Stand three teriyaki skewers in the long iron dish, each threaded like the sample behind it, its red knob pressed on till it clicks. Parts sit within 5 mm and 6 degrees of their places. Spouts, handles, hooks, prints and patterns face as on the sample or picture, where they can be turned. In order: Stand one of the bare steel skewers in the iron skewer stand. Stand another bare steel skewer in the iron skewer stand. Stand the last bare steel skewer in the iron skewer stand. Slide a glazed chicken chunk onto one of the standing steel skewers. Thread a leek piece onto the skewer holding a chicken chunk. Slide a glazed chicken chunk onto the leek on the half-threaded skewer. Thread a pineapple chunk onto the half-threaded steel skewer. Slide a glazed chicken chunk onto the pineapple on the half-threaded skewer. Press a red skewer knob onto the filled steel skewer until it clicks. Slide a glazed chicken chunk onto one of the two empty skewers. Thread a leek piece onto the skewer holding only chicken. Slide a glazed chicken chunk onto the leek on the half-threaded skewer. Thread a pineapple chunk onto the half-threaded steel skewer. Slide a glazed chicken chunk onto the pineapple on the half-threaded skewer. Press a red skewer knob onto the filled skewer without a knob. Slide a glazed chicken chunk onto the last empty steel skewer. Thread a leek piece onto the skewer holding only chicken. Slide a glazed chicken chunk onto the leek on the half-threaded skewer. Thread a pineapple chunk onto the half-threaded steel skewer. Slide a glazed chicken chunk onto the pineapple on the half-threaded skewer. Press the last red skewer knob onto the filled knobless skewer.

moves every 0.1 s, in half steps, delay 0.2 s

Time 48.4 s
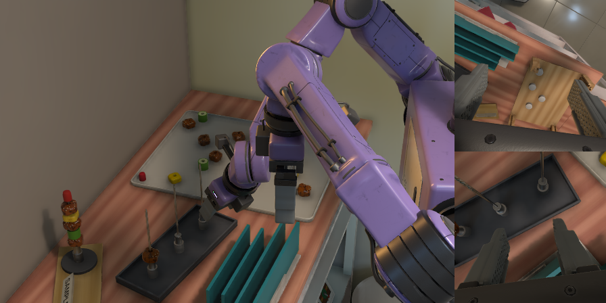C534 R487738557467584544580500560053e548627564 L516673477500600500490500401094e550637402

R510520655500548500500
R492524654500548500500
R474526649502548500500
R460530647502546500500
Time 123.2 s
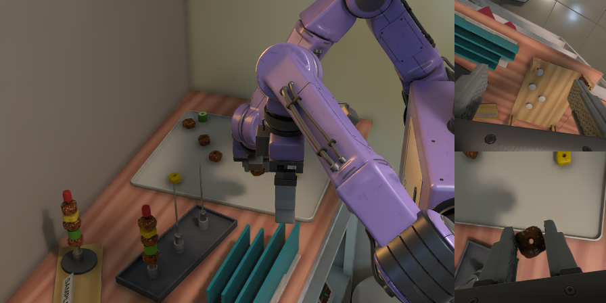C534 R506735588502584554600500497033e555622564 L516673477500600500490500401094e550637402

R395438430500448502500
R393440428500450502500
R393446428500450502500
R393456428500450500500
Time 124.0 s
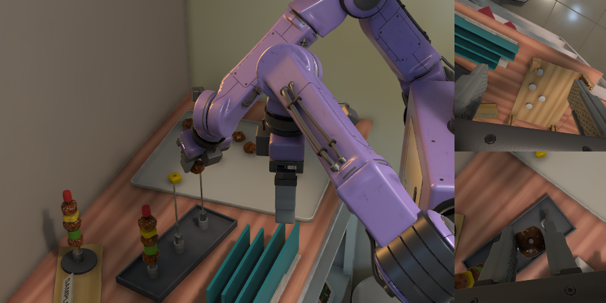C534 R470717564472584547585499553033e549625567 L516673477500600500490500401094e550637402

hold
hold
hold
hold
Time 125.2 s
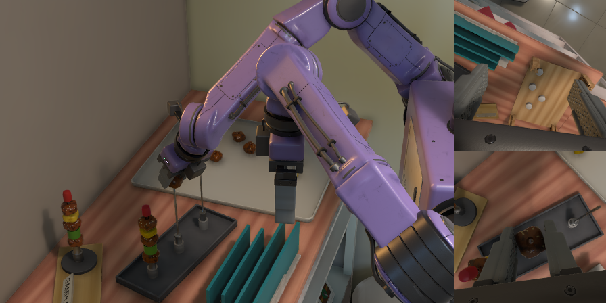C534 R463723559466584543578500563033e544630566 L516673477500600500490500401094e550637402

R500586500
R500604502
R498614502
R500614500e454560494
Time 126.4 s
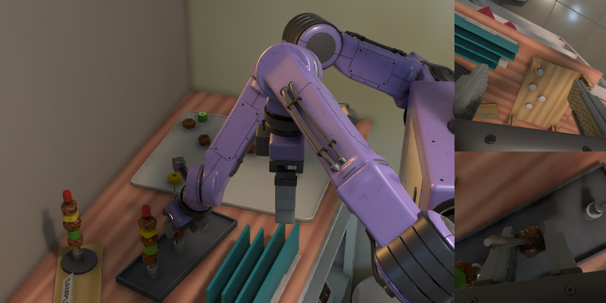C534 R463755559465583543578500563033e532646560 L516673477500600500490500401094e550637402

hold
R500506500500500498519
hold
hold
hold
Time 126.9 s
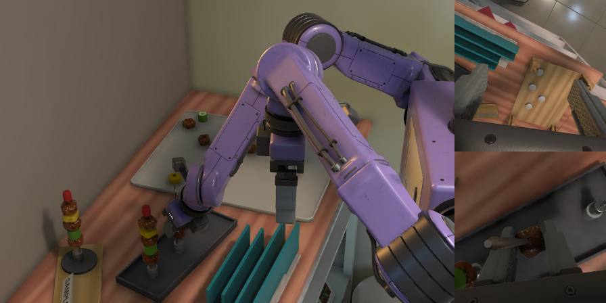C534 R463755559465584543578500563033e532647560 L517673477500600500490500401094e550637402

hold
hold
R502498498
R510488488e504490508
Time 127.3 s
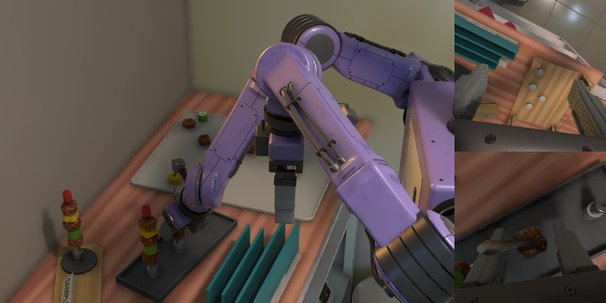C534 R463756559466584543578500563052e532647560 L516673477500600500490500401094e550637402

R521474475500502500500e510480512
R540454458500508500500e520466503
R560438450500514500500
R585434475500524500500
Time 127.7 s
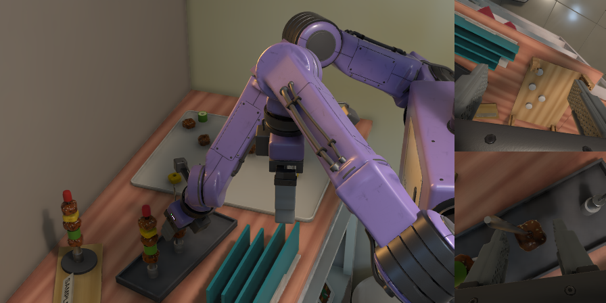C534 R465753557466584543578500562052e532646561 L516673477500600500490500401094e550637402

R604440512500534500500
R612460560500540500500
R608480594500542500500
R601498620500542498500
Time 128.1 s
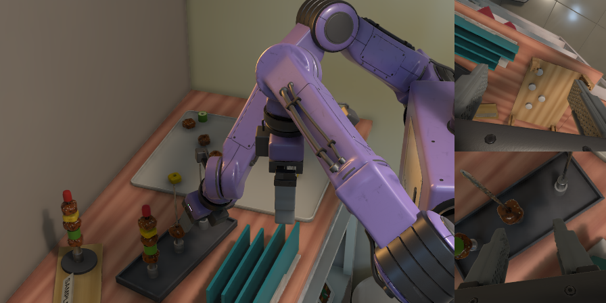C534 R477744553471584547585500552052e539637560 L516673476500600500490500401094e550637402

R593508630500544498500e528466541
R589512634500544498500e522474547
R587514634500544498500e518480547
R585516635500542498500e514484541
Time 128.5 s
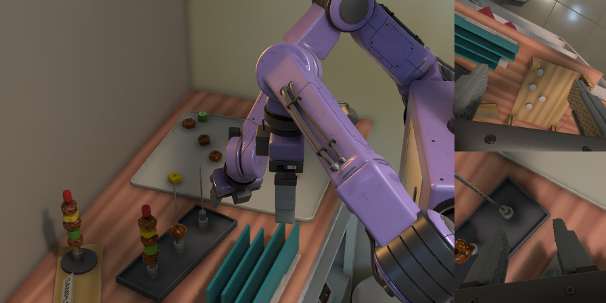C534 R493743571482584551595501532052e546629563 L516673477500600500490500401094e550637402

R583518637500542500500e511488532
R583520637500542500500
R581520635502542500500
R581520633502542500500
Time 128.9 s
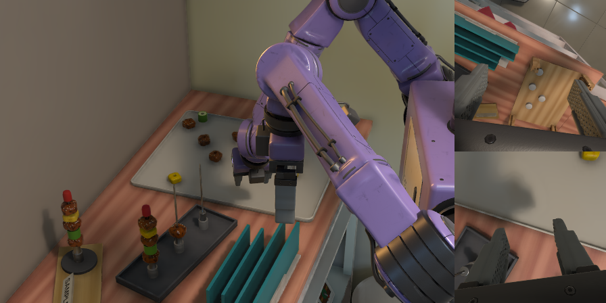C534 R506745592495584554600500509052e548626570 L516673477500600500490500401094e550637402

R579520633502542498500
R579522633500542498500
R579524633500542500500e495518570
R577528631500542500500e493522574
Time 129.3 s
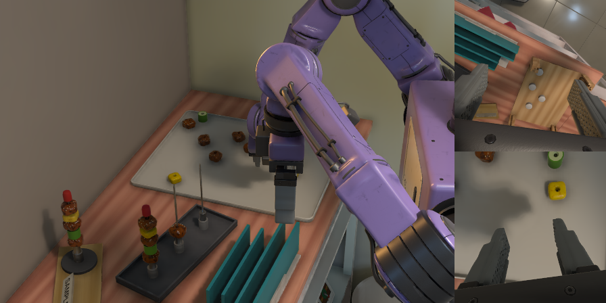C534 R520749616509584553599500483052e548626579 L516673477500600500490500401094e550637402

R573532623502540500500e491528574
R558538598502534500500e484536561
R543542572502526500500e476538545
R524534541
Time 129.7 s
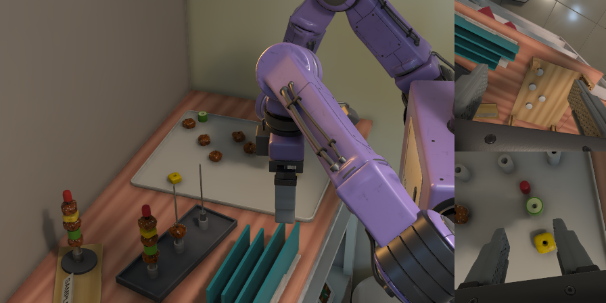C534 R530753633519584550593500464052e548629588 L516673477500600500490500401094e550637402

hold
hold
R500502502500502500500
hold
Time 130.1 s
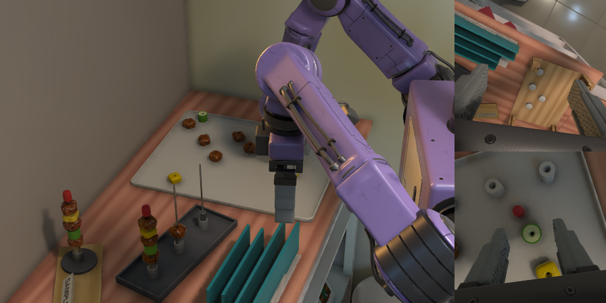C534 R534758640524584549590500456052e544634594 L516673477500600500490500401094e550637402

R500500500
R500500500
hold
hold
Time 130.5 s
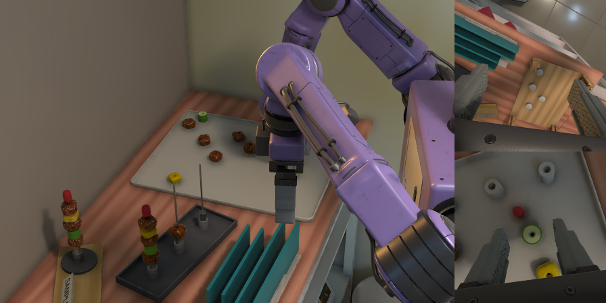C534 R534758641524584549590500456052e544634594 L516673477500600500490500401094e550637402

hold
R498498498
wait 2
R500500500
hold
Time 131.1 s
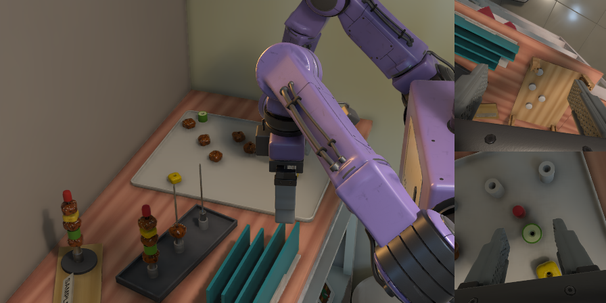C534 R534758640524584549590500456052e545634594 L516673477500600500490500401094e550637402

hold
R504518506500500500487
R508536510
R508548512
R508546512
R504532508
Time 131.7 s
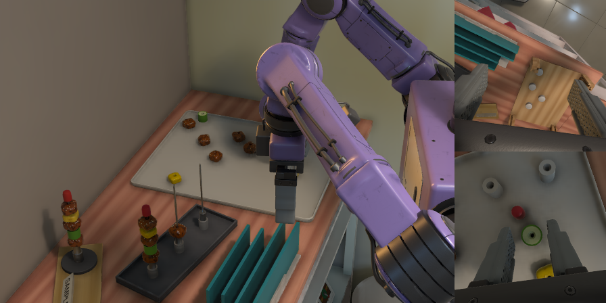C534 R535761641524584549590500456039e543636594 L516673477500600500490500401094e550637402

hold
R502506502
hold
hold
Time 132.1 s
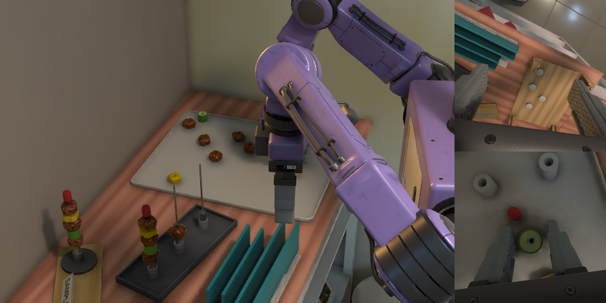C534 R535766643524584549590500456039e539641594 L516673477500600500490500401094e550637402

hold
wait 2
R500500500500500500482
hold
hold
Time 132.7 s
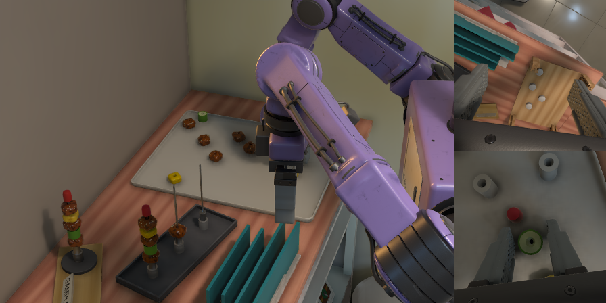C534 R535766643524584549590500456035e539641594 L516673477500600500490500401094e550637402

hold
R500490498500498500500
R500472498500498500497
R491448486500490500500
R475430465500478500500
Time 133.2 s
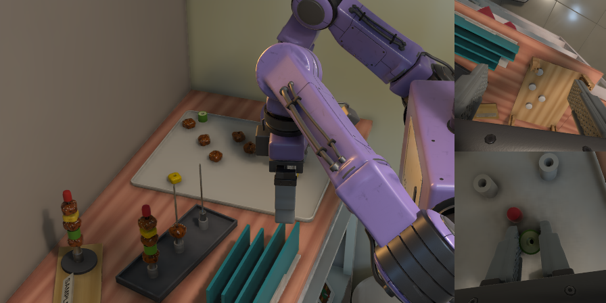C534 R535766643524584549590500456024e539641594 L516673477500600500490500401094e550637402

R456420438500464500500e550432454
R441422416500456500500e550434444
R432426399500452498500e550442442
R426432391500450498500e546450444
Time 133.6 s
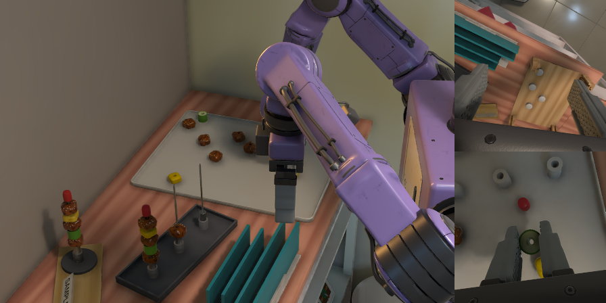C534 R530754635516584552596500471024e547630588 L516673477500600500490500401094e550637402

R422438387500450498500e544458452
R422440385500448500500e542464460
R420442385500448500500e539470468
R421444383500448500500e537474475
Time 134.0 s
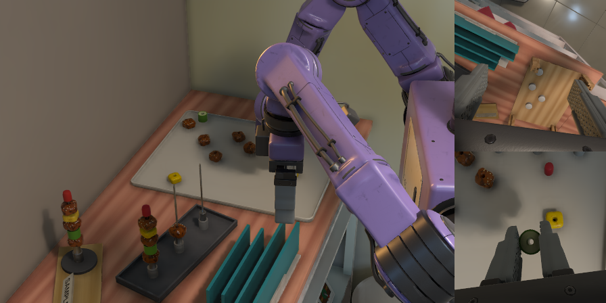C534 R519745620504584554600500494024e552624581 L516673477500600500490500401094e550637402

R419444383500450500500e531482481
R417446381500450500500e525486487
R417446381498450500500
R417448383498448500500
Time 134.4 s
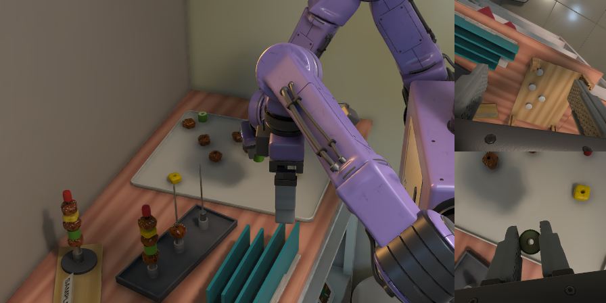C534 R507736601488584554598499522024e558619576 L516673477500600500490500401094e550637402

R415448383498448500500
R412448384498448502500
R408450386500448502500
R404454388500448502500
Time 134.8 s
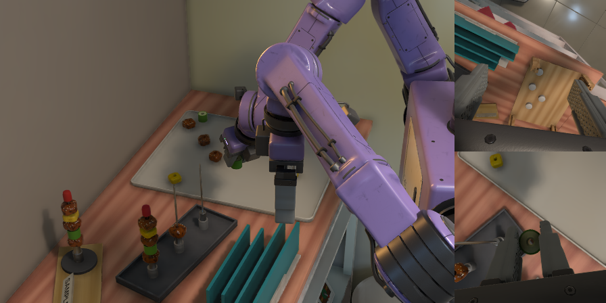C534 R492726581473584547586499551024e560618575 L516673477500600500490500401094e550637402

R396460398500450500500
R387470413498452500500e449534518
R390482436498456500500e443538524
R404494458498464500500e447538524
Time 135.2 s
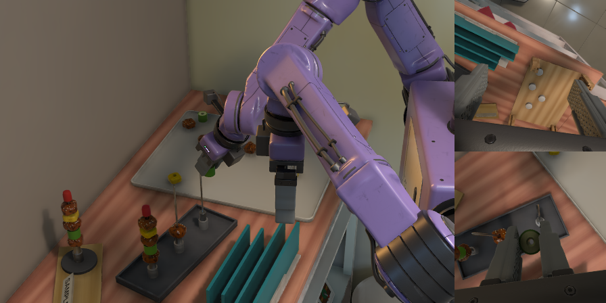C534 R476719564461584538569499573024e555621575 L516673477500600500490500401094e550637402

R429500477500474502500e461530516
R458502490e478520509
Re490510506
R494500500
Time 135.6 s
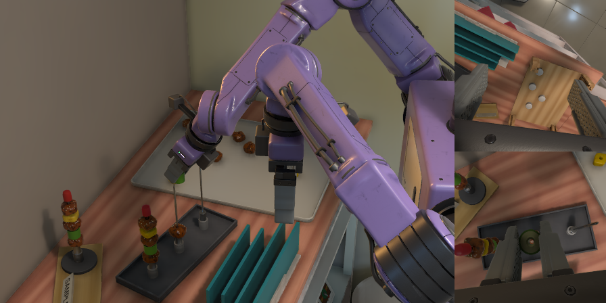C534 R464719558456584531556499583024e549626578 L516673477500600500490500401094e550637402

hold
hold
hold
hold
hold
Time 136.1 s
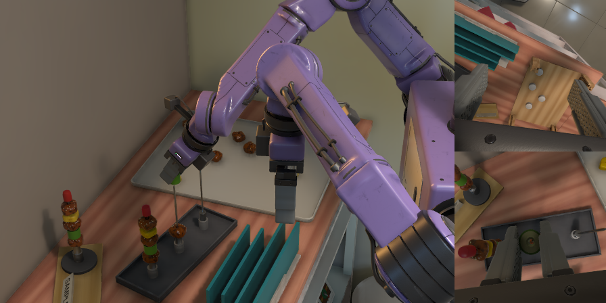C534 R463719558454584530555500584024e548627578 L516673477500600500490500401094e550637402

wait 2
R502508500
R500516500
R500524500
R500530500
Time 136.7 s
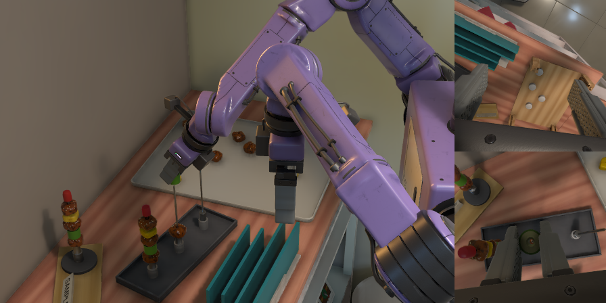C534 R463719558454584530555500584024e548627578 L516673477500600500490500401094e550637402

R500544500498498500500
R502558500
R502580500
R502600502
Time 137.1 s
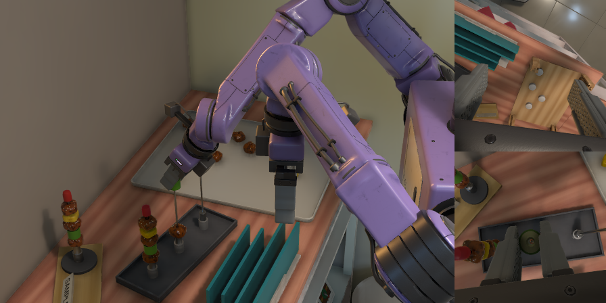C534 R462724558454584530555500584024e545629577 L516673477500600500490500401094e550637402

R500610502
R498610500
R500594500500500498500
R500576500
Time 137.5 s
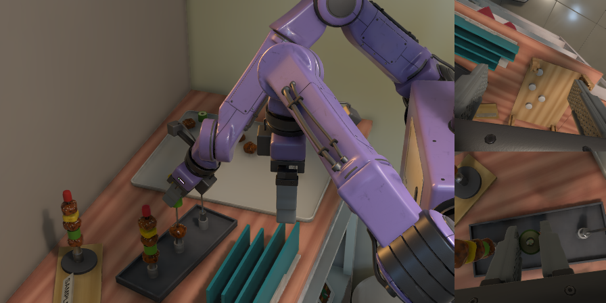C534 R463736558454584530554501584024e541633573 L517673477500600500490500401094e550637402

R502548500
hold
R500514500
Re496506506
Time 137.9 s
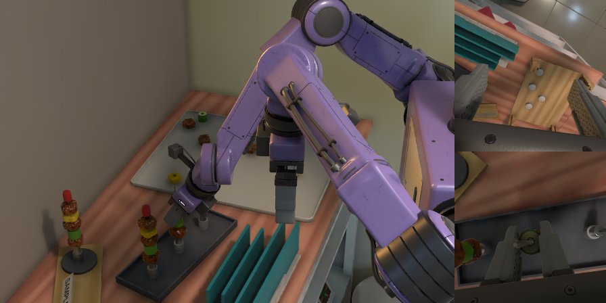C534 R462748558454584530555500584024e536639568 L517673477500600500490500401094e550637402

hold
hold
hold
R500506502500500500524
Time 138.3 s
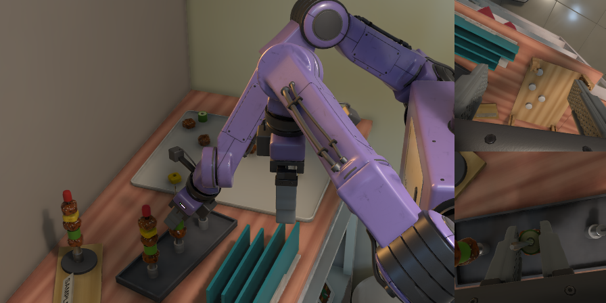C534 R463749558454584530554500584024e536639568 L517673477500600500490500401094e550637402

hold
R500506502
hold
R504498498
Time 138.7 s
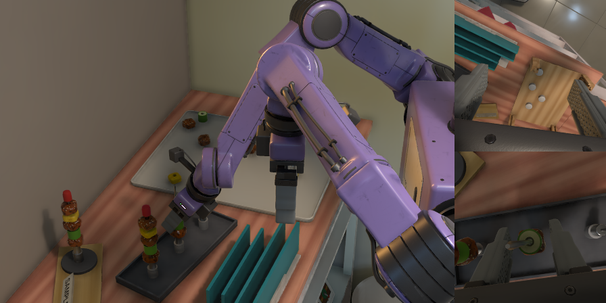C534 R463749558454584530554500584048e536640568 L516673477500600500490500401094e550637402

R516492491
R533484481500502500500
R561470472500508500500
R587460473500518500500
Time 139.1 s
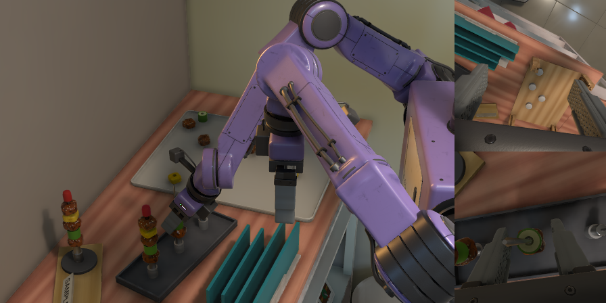C534 R464749558454584530554500584048e537638567 L516673477500600500490500401094e550637402

R608462506500530500500
R616470549500540498500e558444494
R608484594500546498500e550452512
R595494622500548498500e539462526
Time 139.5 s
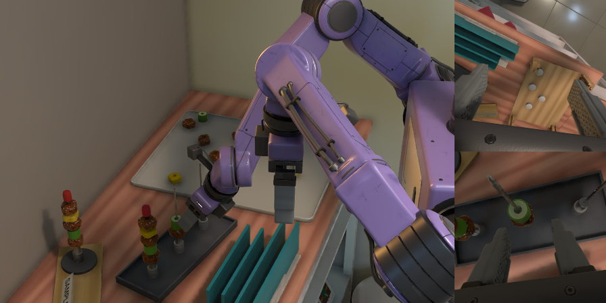C534 R477744555457584534562501578048e545630563 L516673477500600500490500401094e550637402

R575502639500550498500e525476533
R556508648500550500500e510488540
R534512653500550500500
R516516655500550500500
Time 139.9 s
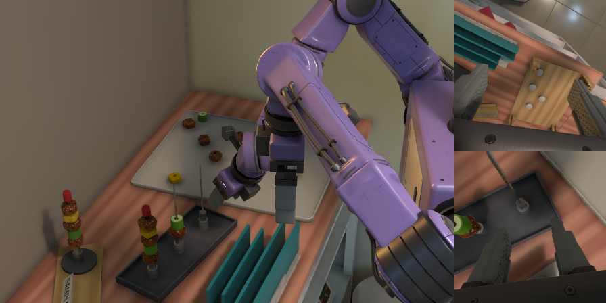C534 R491742574467584543580500560048e550625567 L516673477500600500490500401094e550637402

R498518656500550498500
R484522655500550498500
R472522655502550500500
R466524651502548500500e461554581
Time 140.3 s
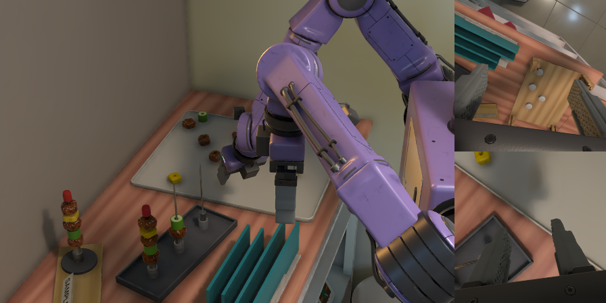C534 R494744594478584549592501540048e548626574 L516673477500600500490500401094e550637402

R462524649502548500500
R460526647502548500500
R462532645502546500500
R467536637502544500500
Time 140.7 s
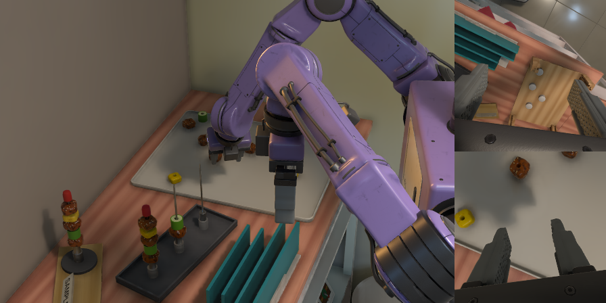C534 R489748618492584553599500514048e542634586 L516673477500600500490500401094e550637402

R476544609500538500500
R487546578500530500500
R494536544500520502500
hold
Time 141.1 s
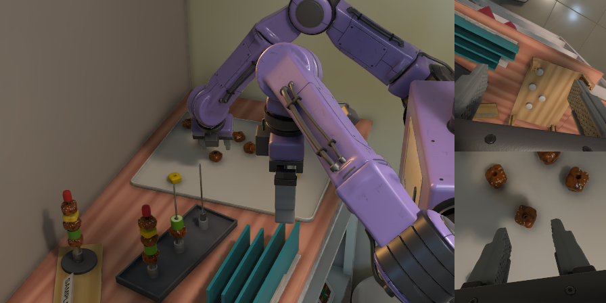C534 R483754639506584554599499489048e536646597 L516673477500600500490500401094e550637402

R500508508
hold
hold
hold
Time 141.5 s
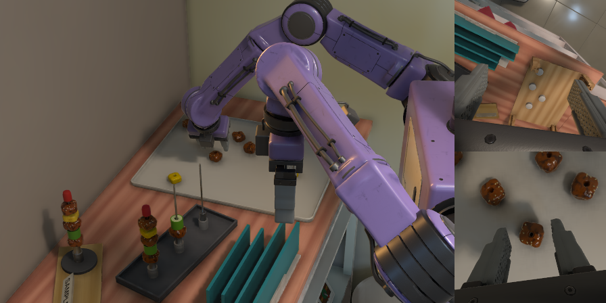C534 R483758645511584553598500481048e534653599 L516673477500600500490500401094e550637402

R498520504
R500536508
R500548512
R502546512
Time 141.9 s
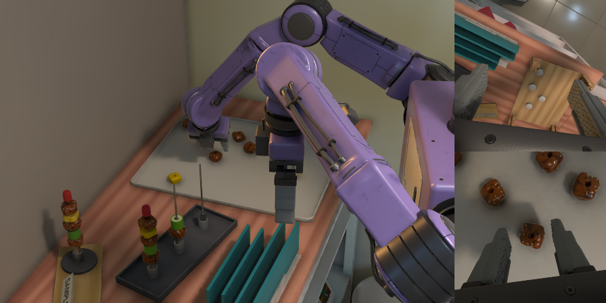C534 R482759645510584553598500481048e534653599 L516673477500600500490500401094e550637402

R502532510
hold
hold
hold
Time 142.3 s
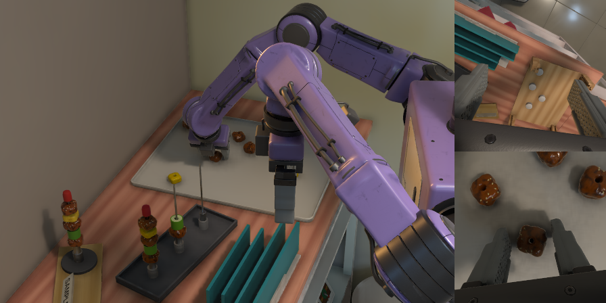C534 R483766647511584553598500481048e532658600 L516673477500600500490500401094e550637402

hold
hold
R500500500500500498483
hold
hold
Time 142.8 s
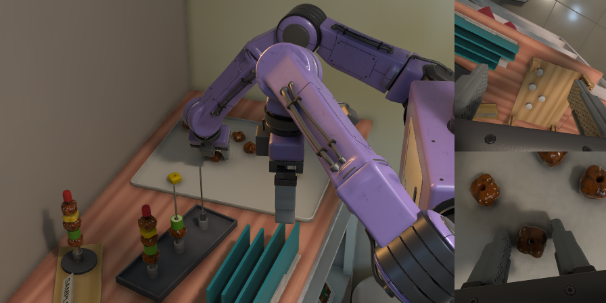C534 R483766647510584553598500481048e532659600 L516673477500600500490500401094e550637402

hold
R500496498500500500496
R500480498500498500500
R498460494500494500500e514466501
